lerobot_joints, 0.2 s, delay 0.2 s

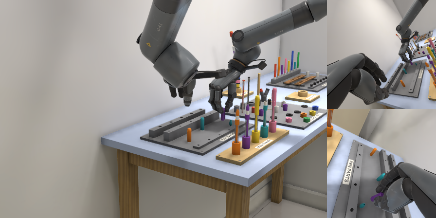R joints 25 43 -41 61 93 -42 -66, 554 -314 63, 1 0 -100, 58 82 0, 7, tips 17 33 124, 24 57 124, 6 56 125, -13 41 63. L joints 49 63 -85 93 -160 -19 -129, 488 87 206, 17 -48 -86, -50 71 -50, 14, tips 17 -32 124, 25 -62 124, 6 -62 125, -14 -63 121. Torso joints 889. Camera -12 1062 491, 48 -83 -28, -87 -50 -1
{"right_j1.pos": 24.6, "right_j2.pos": 42.8, "right_j3.pos": -40.8, "right_j4.pos": 60.6, "right_j5.pos": 92.9, "right_j6.pos": -42.1, "right_j7.pos": -66.3, "right_grip.pos": 7, "right_thumb_x.pos": 17.4, "right_thumb_y.pos": 33.3, "right_thumb_z.pos": 123.5, "right_index_x.pos": 24.4, "right_index_y.pos": 57.4, "right_index_z.pos": 124.2, "right_middle_x.pos": 5.6, "right_middle_y.pos": 56.3, "right_middle_z.pos": 124.5, "right_ring_x.pos": -13.2, "right_ring_y.pos": 40.7, "right_ring_z.pos": 63.2, "left_j1.pos": 48.6, "left_j2.pos": 63.2, "left_j3.pos": -85.3, "left_j4.pos": 92.7, "left_j5.pos": -159.7, "left_j6.pos": -19.3, "left_j7.pos": -129.0, "left_grip.pos": 15, "left_thumb_x.pos": 16.6, "left_thumb_y.pos": -31.7, "left_thumb_z.pos": 124.1, "left_index_x.pos": 24.9, "left_index_y.pos": -62.1, "left_index_z.pos": 124.5, "left_middle_x.pos": 5.6, "left_middle_y.pos": -62.4, "left_middle_z.pos": 124.9, "left_ring_x.pos": -14.0, "left_ring_y.pos": -62.6, "left_ring_z.pos": 121.2, "t1.pos": 888.9}

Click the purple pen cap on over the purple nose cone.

{"right_j1.pos": 15.4, "right_j2.pos": 54.4, "right_j3.pos": -43.8, "right_j4.pos": 90.6, "right_j5.pos": 80.4, "right_j6.pos": -37.4, "right_j7.pos": -44.2, "right_grip.pos": 4, "right_thumb_x.pos": 17.6, "right_thumb_y.pos": 35.2, "right_thumb_z.pos": 123.2, "right_index_x.pos": 24.4, "right_index_y.pos": 55.7, "right_index_z.pos": 124.3, "right_middle_x.pos": 5.6, "right_middle_y.pos": 55.3, "right_middle_z.pos": 124.1, "right_ring_x.pos": -13.2, "right_ring_y.pos": 41.2, "right_ring_z.pos": 63.0, "left_j1.pos": 48.7, "left_j2.pos": 63.1, "left_j3.pos": -85.3, "left_j4.pos": 92.5, "left_j5.pos": -159.7, "left_j6.pos": -19.4, "left_j7.pos": -128.9, "left_grip.pos": 14, "left_thumb_x.pos": 16.9, "left_thumb_y.pos": -31.2, "left_thumb_z.pos": 123.5, "left_index_x.pos": 24.5, "left_index_y.pos": -61.8, "left_index_z.pos": 125.3, "left_middle_x.pos": 5.6, "left_middle_y.pos": -62.8, "left_middle_z.pos": 124.5, "left_ring_x.pos": -14.4, "left_ring_y.pos": -62.5, "left_ring_z.pos": 121.2, "t1.pos": 888.9}
